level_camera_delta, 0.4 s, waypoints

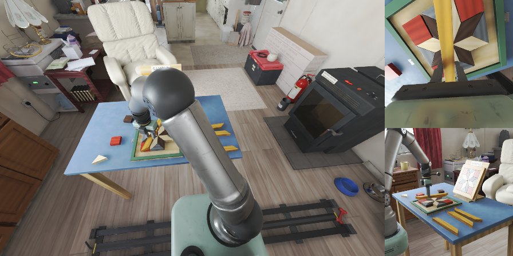R -233 612 429, 0 100 0, 97 0 -23, 29. Base. Camera 690, 0 78 62, 100 0 0

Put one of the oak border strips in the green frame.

R419508498500464501492 B500500500
